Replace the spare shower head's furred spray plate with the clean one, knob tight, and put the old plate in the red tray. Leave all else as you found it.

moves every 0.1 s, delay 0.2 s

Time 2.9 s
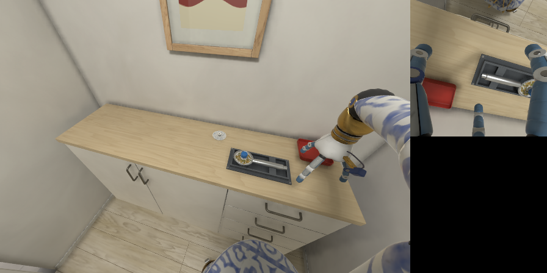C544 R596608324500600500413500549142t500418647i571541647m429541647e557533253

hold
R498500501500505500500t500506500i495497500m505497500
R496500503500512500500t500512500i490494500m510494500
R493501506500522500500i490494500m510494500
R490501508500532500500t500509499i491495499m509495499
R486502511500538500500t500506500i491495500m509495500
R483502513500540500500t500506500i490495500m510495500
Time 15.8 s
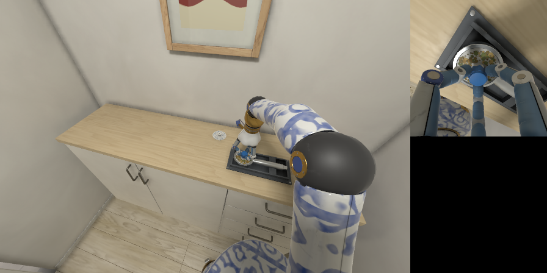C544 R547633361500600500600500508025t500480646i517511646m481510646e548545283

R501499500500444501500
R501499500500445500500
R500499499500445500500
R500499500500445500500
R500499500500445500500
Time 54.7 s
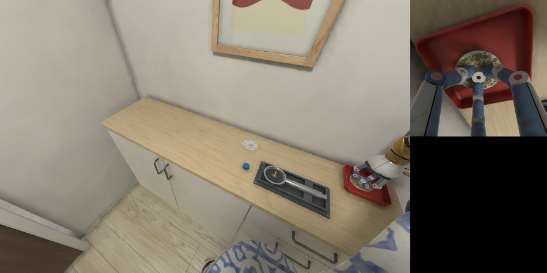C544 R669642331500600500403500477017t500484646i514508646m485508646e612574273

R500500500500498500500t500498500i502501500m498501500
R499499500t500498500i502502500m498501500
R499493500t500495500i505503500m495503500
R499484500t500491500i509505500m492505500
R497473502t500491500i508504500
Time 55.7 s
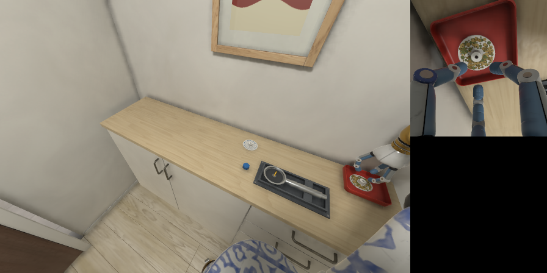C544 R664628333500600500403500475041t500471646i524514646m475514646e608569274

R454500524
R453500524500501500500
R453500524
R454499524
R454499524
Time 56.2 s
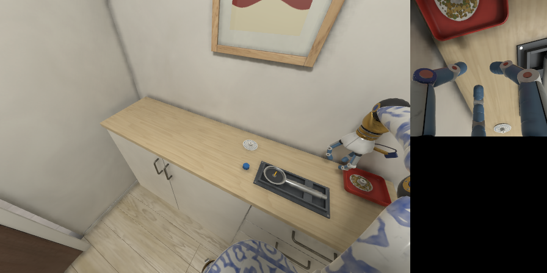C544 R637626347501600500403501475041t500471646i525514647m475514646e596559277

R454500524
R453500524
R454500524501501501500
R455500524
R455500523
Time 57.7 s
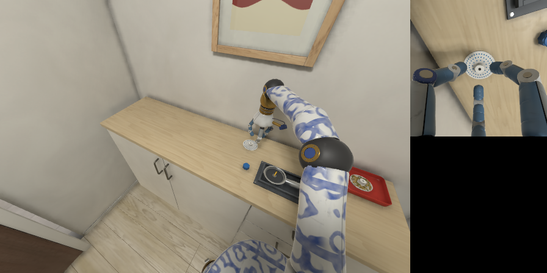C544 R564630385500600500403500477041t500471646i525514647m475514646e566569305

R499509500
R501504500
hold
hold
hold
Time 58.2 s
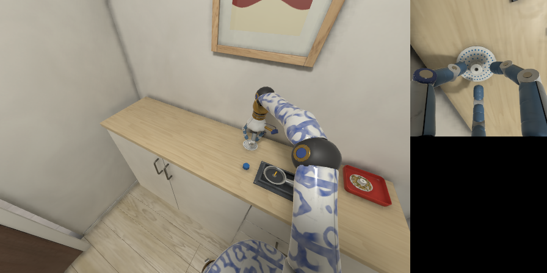C544 R562637387500600500403500477041t500471646i525514647m475514646e566570306

R500505501
R500511502t500503500i495497499m504498499
R500512502t500501500i498499500m501499500
R500510501i498499499m502499500
R500507500t500504499i494497498m506497498
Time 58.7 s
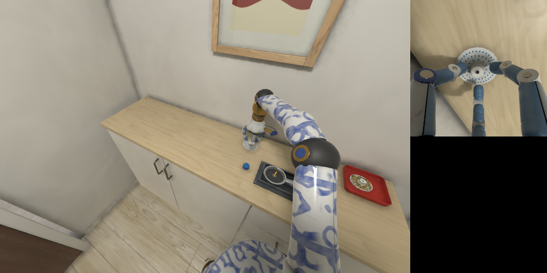C544 R562640387500600500403500477038t500472646i523513646m476514646e566571306

R500503500t500500501i499500500m501500500
Rt500503499i495497499m504498499
Rt500499501i503502502m498501502
Rm498501501
Ri504502501
Rt500502500i498499500m502499500
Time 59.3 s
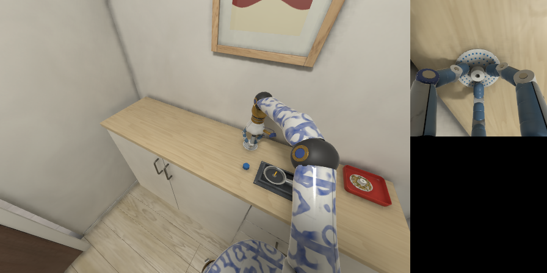C544 R562642387500600500403500477034t500474646i520512646m479513646e567572307

Rt500508500i492495500m507496500
Rt500512500i490494500m510494500
Rt500507500i496497500m505497500
Rt500504498i494497497m506497497
Rt500506497i490494495m509495495
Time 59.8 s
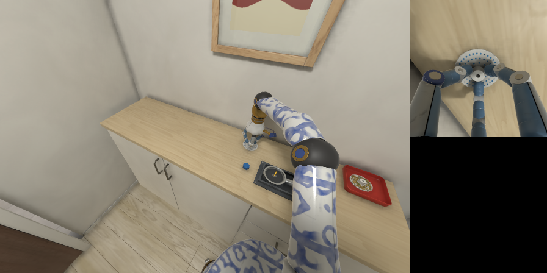C544 R562642387500600500403500477020t500482647i515509647m484509647e567572307

R500499500t500509495i487492492m512493493
R500493500501500501500i488493494m511493495
R500485499m511494495
R501474496500500500500
R502466492
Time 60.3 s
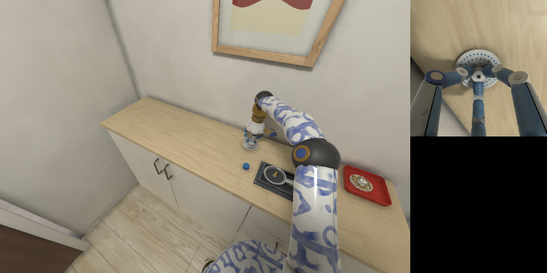C544 R562639387499600501403500477016t500484646i514508646m486508646e567570306

R506466479
R511471466
R513482457e515463460
R514493453
R515498451
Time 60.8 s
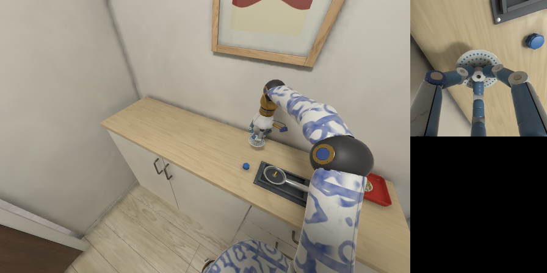C544 R566624374500600501403500477016t500484646i514508646m486508646e570556292

R514499450
R514500451
R514501453
R512502459
R510504466
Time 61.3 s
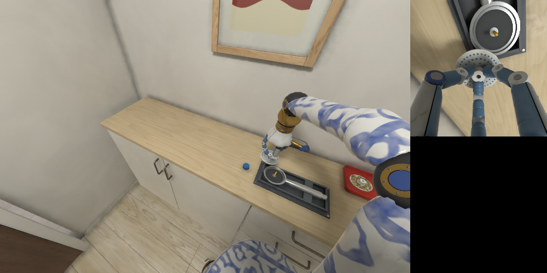C544 R573624348500600501403500477016t500484646i514508646m486508646e570540268

R506507479
R503508490
R501506497
R501503500
R500501500t500508497i489493494m511496495
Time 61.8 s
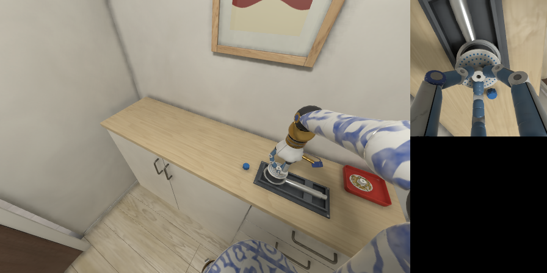C544 R576627337500600501403500477016t500484646i514508646m486508646e567537261

hold
hold
R500500500
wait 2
R500501500
R500503500
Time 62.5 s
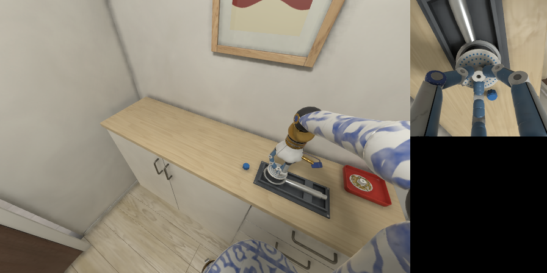C544 R576628337500600500403500477016t500484646i514508646m486508646e567537261

R500504500
R500504500
R500505500
R500505500
R500504500
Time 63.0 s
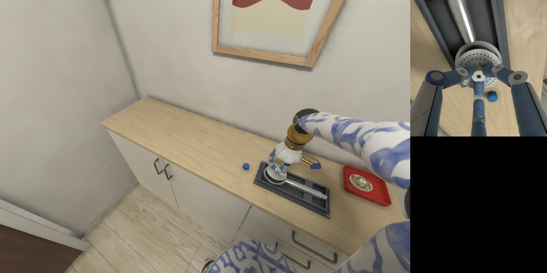C544 R576630337500600500403500477016t500484646i514508646m486508646e568537262

R500504500
R500505500
R500505500
R500504500
R500504500
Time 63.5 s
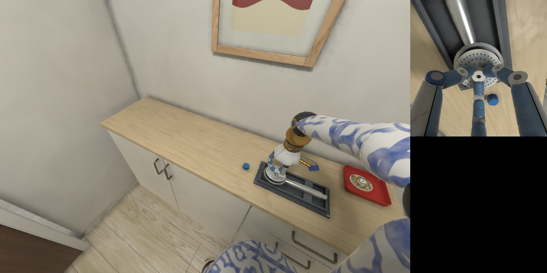C544 R576633337500600500403500477016t500484646i514508646m486508646e568538263

R500505500m510494495
R500505500
R500504500
R500504499
R500504500
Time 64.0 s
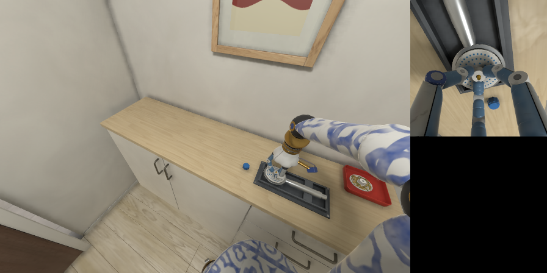C544 R576635338500600500403500477016t500484646i514508646m486508646e569538264

R500505500
R500504500
R500500500
hold
R500500500
hold
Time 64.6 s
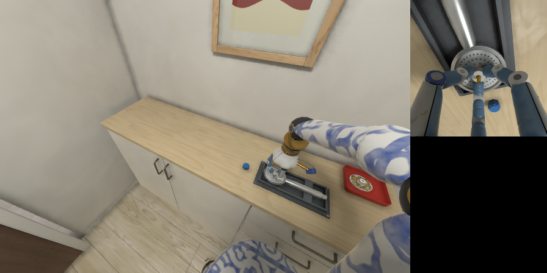C544 R576637338500600500403500477016t500484646i514508646m486508646e570539264

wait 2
Rt500507497i490494495m510496495
R500500500500499500500t500503499i495497498m505498498
Rt500499500i501500500m499500500
R500500500500499500500m499500500
R500500500500498500500t500498500i501501500m498501500
R500499500t500498500i502501500m498501500
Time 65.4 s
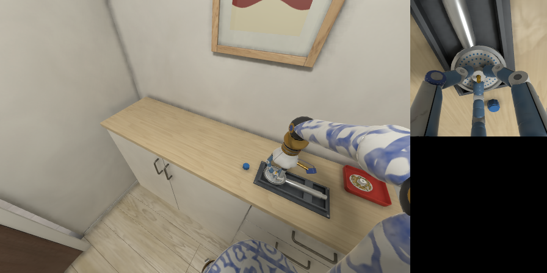C544 R576637338500600500403500476019t500482646i515508646m485508646e570539264

R500493500t500496500i503502500m497502500
R499486500t500491500i509505500m492505500
R494479503t500490500i509506500m491505500
R486476507
R473484514i504503500
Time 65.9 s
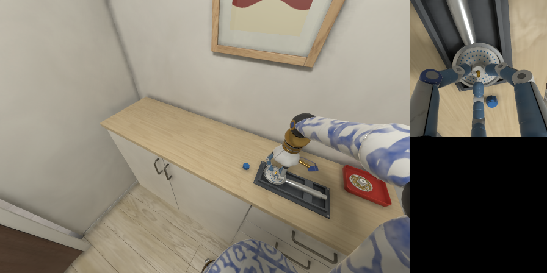C544 R575631338500600500403500475035t500474646i522512646m478512646e568538263

R461494520500501500500m498501500
R456501522
R458504521500501500500
R466512517
R476521512500501501500
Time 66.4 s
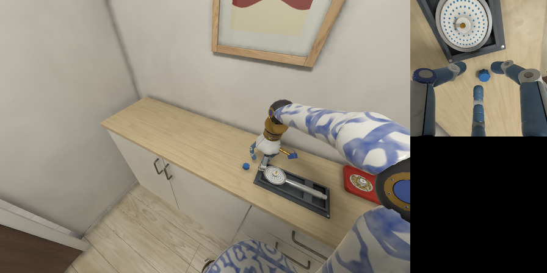C544 R555628348500600500403500476043t500470646i526515646m474514646e565540271

R487520507
R495515503
R499508500
R500504499
hold
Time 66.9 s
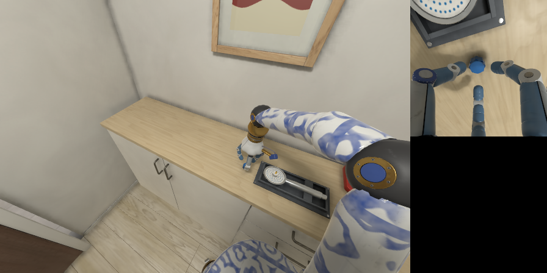C544 R548636352500600500403500477044t500470646i526515646m474515646e565544278

hold
hold
R501506501
R502512501
R502514500
R501512499
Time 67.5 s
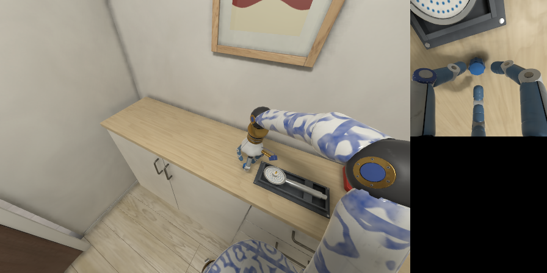C544 R548638352500600500403500477044t500470646i526515646m474515646e566544279

R500508500
R500504500
hold
hold
hold
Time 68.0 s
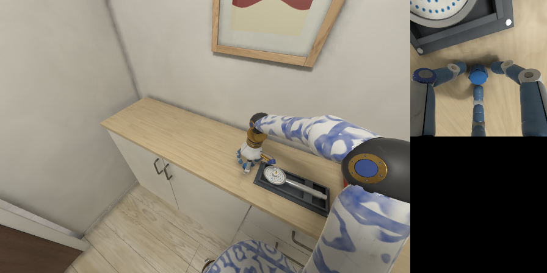C544 R549643352500600500403500477044t500470646i526515646m474515646e566546280

Rt500505500i496497500m504498500
Rt500511500i491494500m509495500
Rt500511500i490494500m510495500
Rt500512500i490494500m510495500
Rt500501499i498499499m501500499
Rt500504497i493496496m506496496
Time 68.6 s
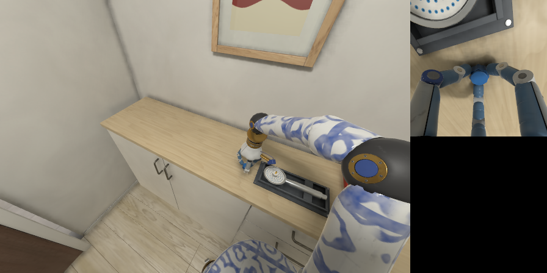C544 R549643352500600500403500477027t500480647i519511648m481511647e566546280

Rt500508495i488493492m511493493
Rt500510495i486492492m513493493
R500497500i487493493m512494494
R500491500i488493494
R500483500500497499500
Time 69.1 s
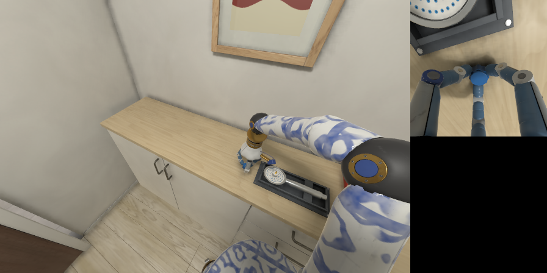C544 R549643352500600500403500477025t500480646i518510646m481510645e566546280

R501476499500490499500
R507472496500485500500
R516468492500483500500
R525474486500483500500
R533485482500483500500
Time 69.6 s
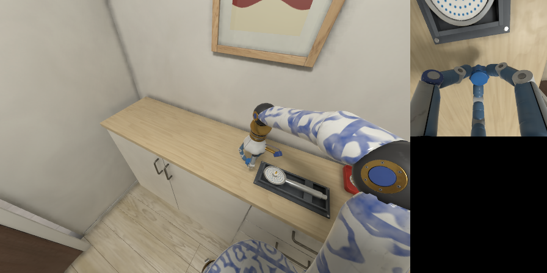C544 R551632351500600500408500461025t500480646i518510646m481510645e566543276

R537494480499483500500
R537499480499483500500
R532501483500483500500
R527504486500483500500
R518506491500483500500
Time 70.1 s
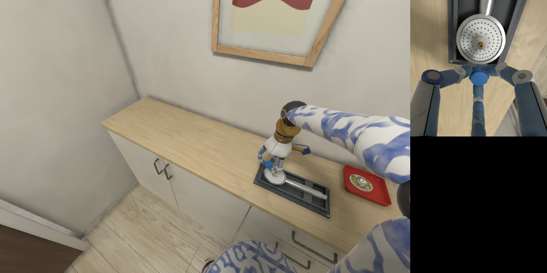C544 R569626341500600500425500434025t500480646i518510646m481510645e568538264

R509507495499483499500
R503506498499487499500
R501504500
R500502500500499500500
hold
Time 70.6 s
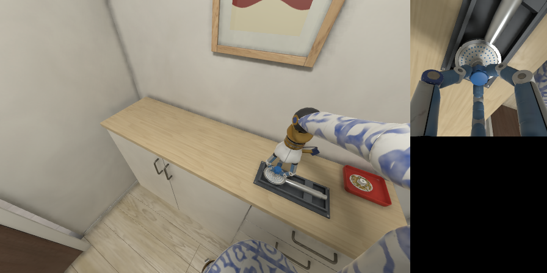C544 R576629337500600500446500416025t500480646i518510646m481510645e571538261

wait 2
R501500500
R502500501
R501501502i488492494m512495495
R500503501
R500504500
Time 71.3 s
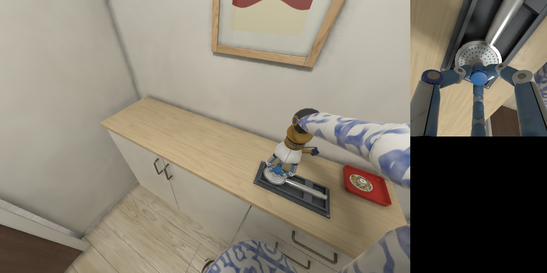C544 R576629338500600500446500416025t500480646i518510646m481510645e572538262

R500504499
R500504500
R500504500
R500504500
R500504500
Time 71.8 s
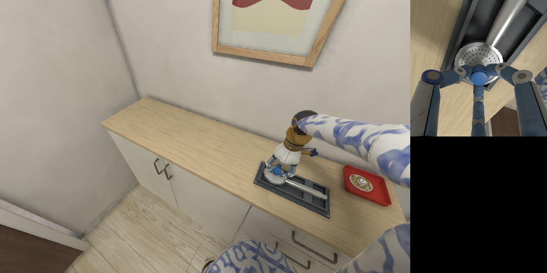C544 R576632338500600500446500416025t500480646i518510646m482510645e572539262

R500503500
R500500500
hold
R500500500
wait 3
R500500500501508500500
R500500500501516500500
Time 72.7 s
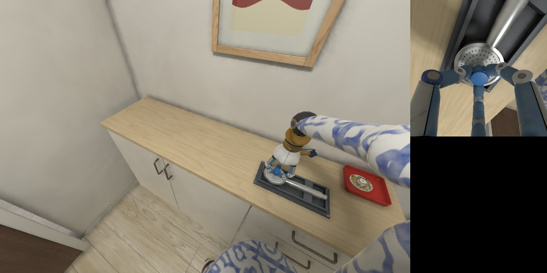C544 R576632338500600500446500416025t500480646i518510646m482510645e572539263

R501500500500523500500
R501500499500530500500
R501500499500541500500i486494493
R501500499500550501500
R501500499500554501500
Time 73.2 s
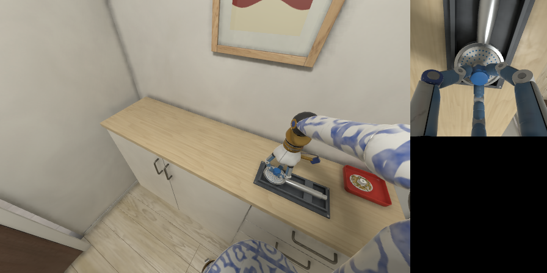C544 R576632338500600501412501453025t500480646i519510646m482511646e570538263

R500500499500554500500
R500500499499555500500
R500500499499556500500
R500500499500555500500
R500500499500555500500
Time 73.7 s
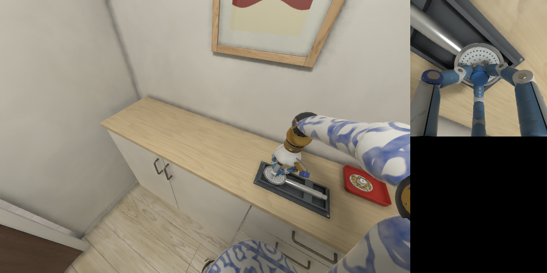C544 R577633337500600500415500552025t500481645i519510646m482511646e565537263

R500500499500555500500t500508497m511493495
R499500499500555500500
R499500499500556500500
R499500499500555500500
R499500499500555500500
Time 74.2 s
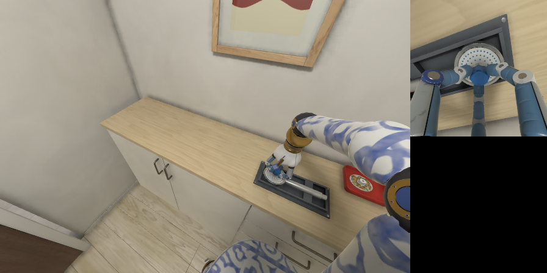C544 R576633337500600501502499600025t500481646i518511646m482511646e562537264

R499500499500556500500
R499500500500555501500
R499500500500554501500
R499500500500554500500
R499500500500556500500
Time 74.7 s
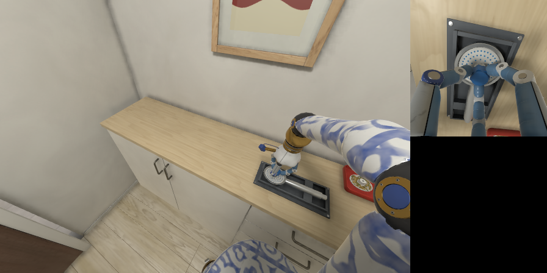C544 R576633337500600501582500558025t500481646i519511646m482511646e560537264

R499500500500555500500
R500500500500555500500
R500500500500554500500
R500500500500555500500
R500501501500555500500
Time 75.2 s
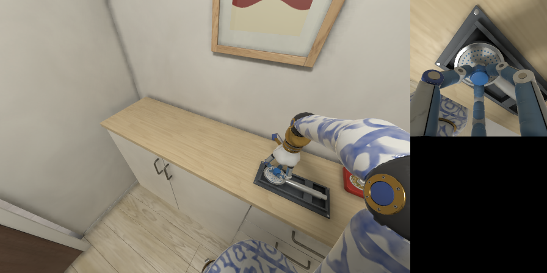C544 R576633337500600501591500459025t500481646i519510646m482511646e557537265

R500501501500555500500
R500500500500548500500
R500500500500537500500
R500500500500521500500
hold
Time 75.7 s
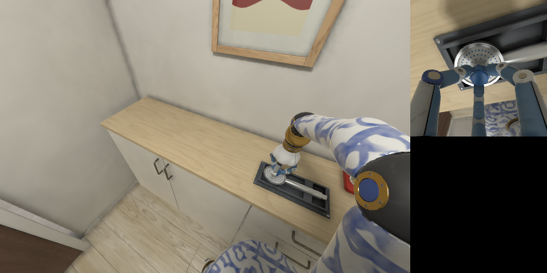C544 R576633338500600500513500401025t500480646i519510646m482511646e555537266

hold
Rm510492495
Rt500506497i489495495m508494496
R500500500500499500500t500502499i496498499m503498499
R500501500500498500500t500499500i501500500m500501500
R500501500500497500500t500499500i501501500m499501500
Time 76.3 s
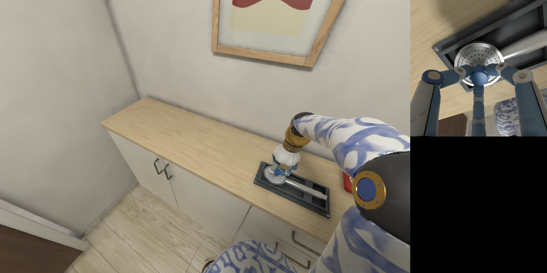C544 R576633338500600500507500400025t500480646i519510646m482510646e555537266

R500500500500494500500t500498500i502501500m499501500
R500500500500482500500t500498500i502501500m498502500
R500500500500469500500t500497500i503501500m497502500
R500500500500457500500
R500500500500449500500i501500500m499501500
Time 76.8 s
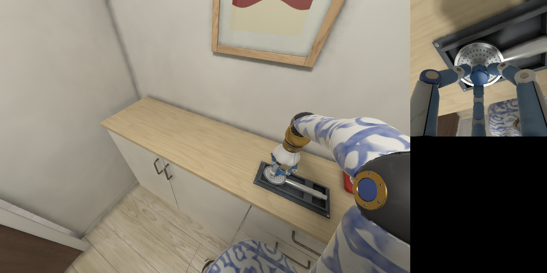C544 R576633338500600500527500404031t500477646i522512646m480512646e555537266

R500500500500446500500t500498500
R500499500500445500500i500501500m499500500
R501499499500445500500
R501499499500446500500t500499501m499500501
R500500500500445500500e508500498
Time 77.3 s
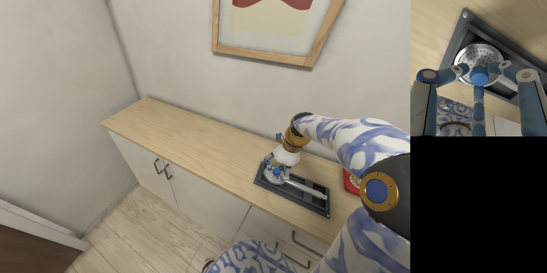C544 R576633338500600500595500469036t500474646i523513646m478513646e557537265

R500500500500445500500
R501500500500445500500
R500500500500445500500
R500499500500444500500
R500499499500444500500
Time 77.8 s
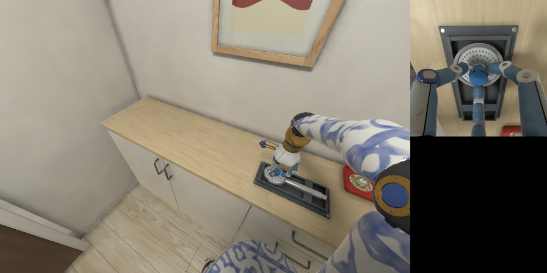C544 R576633338500600501575499566037t500473647i523513646m477513647e561537264

R500500500500445500500
R500500500499446500500
R500500500499446500500
R500500500500445500500
R500499500500445500500
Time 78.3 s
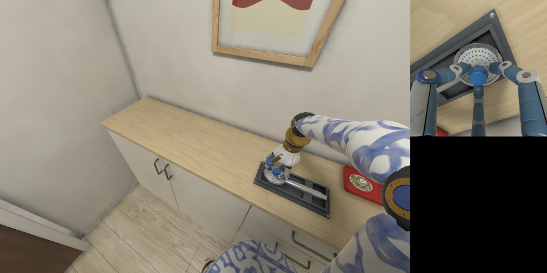C544 R576633337500600500480500598037t500473647i523513646m477513647e563537264

R500499500500444500500
R500500500500445500500
R500500499500446500500
R500499499500445500500
R500499500500444500500
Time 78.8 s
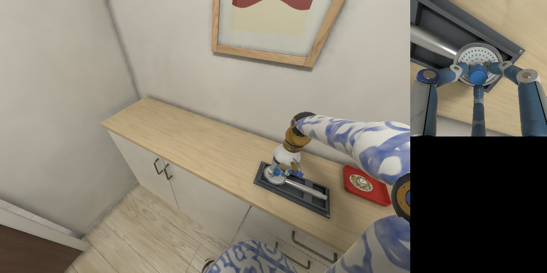C544 R576633337500600500406500533037t500473647i523513646m477513647e566538263

R500500500500444500500
R501500500500447500500e511502497
R500500499500451500500
R500500500500459500500
R500500500500476500500
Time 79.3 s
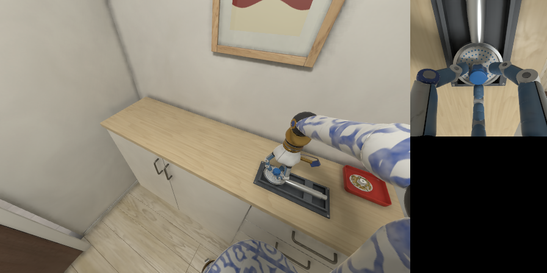C544 R576632337500600500423500436037t500473647i523513646m477513647e571538262

hold
hold
hold
R500500500500501500500t500506500i496498501m505497500
R500499500500502501500t500512500i491495501m510494500
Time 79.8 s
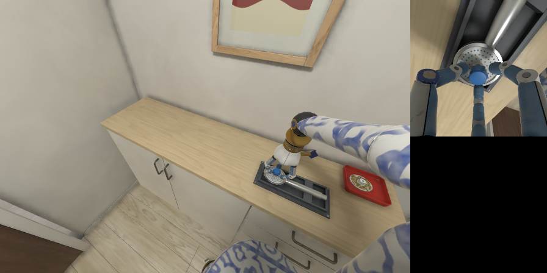C544 R576632337500600500445500417037t500473647i523513646m477513647e572539262

R500499500500504501500t500512500i490494501m510494500
R500500500500507500500t500501499i495497499m501499499
R500501499500518500500t500505497i496498497m506496497
R500501499500531500500t500510495i490495494m511493494
R500500500500542500500t500512495i489495494m513492494
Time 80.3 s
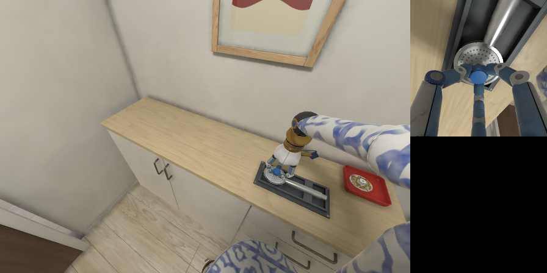C544 R576632337500600500433500426027t500478648i518510648m481511648e571538262

R500500500499551500500i489494495m513491494
R500500499499554500500t500513495i487493494m514490493
R500500499500555500500t500513494i486492493m515489492
R500500499500555500500t500514494m516489491
R500500499499555500500
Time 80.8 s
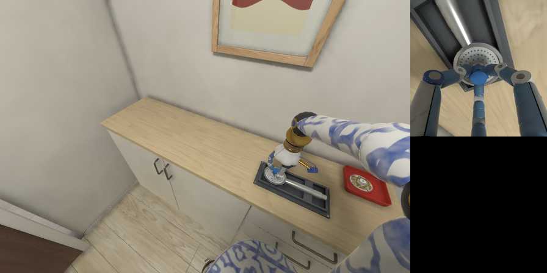C544 R576632337500600500400500499025t500480647i517510647m482511647e568538263

R500500500499555500500
R500500500500555500500m516489492
R499499499500555500500
R499500499500555500500
R500500500499556500500
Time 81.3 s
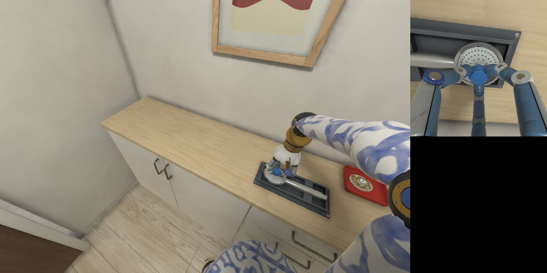C544 R576632337500600501458499591025t500480647i518510647m482511647e563537263

R500500500499555500500
R500500500500554500500
R500500499500556500500
R500500500500555500500
R500500500500555500500
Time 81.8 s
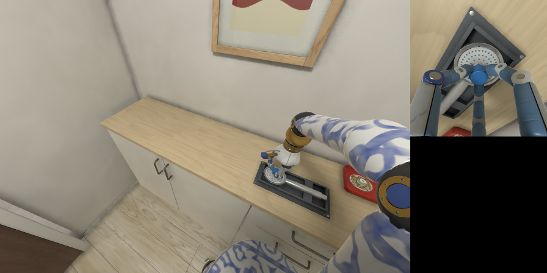C544 R576633337500600500558500582025t500480647i518510647m482511647e560537264

R499500500500554500500
R500500500500555500500i485492493m515488492
R500500500500556500500
R500500500500556500500
R500500500500555500500
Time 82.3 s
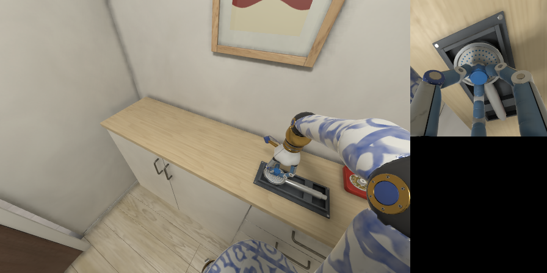C544 R576633337500600500600500492025t500480647i518510647m482511647e558537265

R500500499500555500500
R500500499500555500500
R500500500500554500500
R500500500500548500500
R500500500500540500500
